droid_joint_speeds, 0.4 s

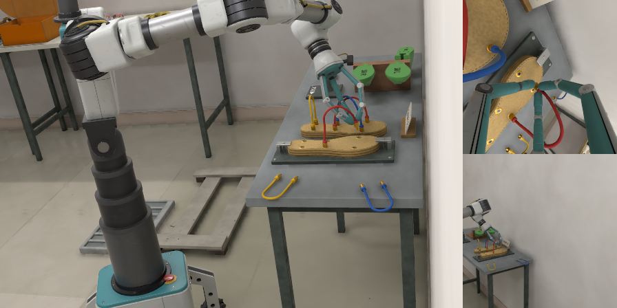R joints 105 17 -118 70 -107 96 -33, 678 -227 892, 18 -65 -74, -16 -76 63, 10, tips 0 -16 199, 6 0 196, -11 3 198. Torso joints 306. Base. Camera 232 -1623 1511, 7 91 -42, 98 -15 -16

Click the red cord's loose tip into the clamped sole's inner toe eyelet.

[-0.11, -0.15, -0.03, -0.29, 0.04, 0.01, -0.58, 1.00, 0.000, 0.000, 0.000, 0.000, 0.000, 0.000, 0.000, 0.000, 0.000, 0.000, 0.000, 0.000, 0.000]
